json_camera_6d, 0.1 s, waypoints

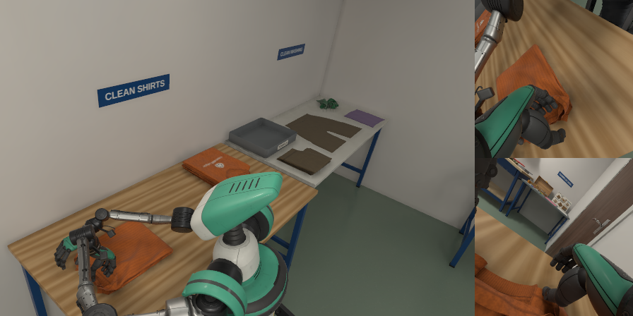R -664 421 1351, -32 92 23, -55 2 -84, 42, tips 15 18 124, 21 75 125, 4 75 125, -12 76 122, -27 78 109. L -501 433 1244, -31 92 25, -54 5 -84, 42, tips 15 -18 124, 21 -75 125, 4 -75 125, -13 -75 121, -27 -77 109. Base. Camera 1964, 11 -85 -51
{"right": {"position": [-0.664, 0.421, 1.351], "rotation": [0.771, 0.397, -0.498, -0.549, 0.016, -0.836], "gripper": 0.042, "thumb": [0.015, 0.018, 0.124], "index": [0.021, 0.075, 0.125], "middle": [0.004, 0.075, 0.125], "ring": [-0.012, 0.076, 0.122], "little": [-0.027, 0.078, 0.109]}, "left": {"position": [-0.501, 0.433, 1.244], "rotation": [0.780, 0.396, -0.484, -0.543, 0.045, -0.839], "gripper": 0.042, "thumb": [0.015, -0.018, 0.124], "index": [0.021, -0.075, 0.125], "middle": [0.004, -0.075, 0.125], "ring": [-0.013, -0.075, 0.121], "little": [-0.027, -0.077, 0.109]}, "base": [0.000, 0.000, 0.000]}

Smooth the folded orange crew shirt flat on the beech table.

{"right": {"position": [-0.664, 0.420, 1.350], "rotation": [0.771, 0.398, -0.498, -0.548, 0.017, -0.836], "gripper": 0.042, "thumb": [0.015, 0.018, 0.125], "index": [0.021, 0.076, 0.125], "middle": [0.004, 0.075, 0.125], "ring": [-0.012, 0.076, 0.122], "little": [-0.027, 0.078, 0.109]}, "left": {"position": [-0.500, 0.432, 1.246], "rotation": [0.780, 0.398, -0.482, -0.543, 0.049, -0.838], "gripper": 0.043, "thumb": [0.015, -0.018, 0.124], "index": [0.021, -0.075, 0.125], "middle": [0.004, -0.076, 0.125], "ring": [-0.012, -0.076, 0.121], "little": [-0.027, -0.078, 0.109]}, "base": [0.000, 0.000, 0.000]}
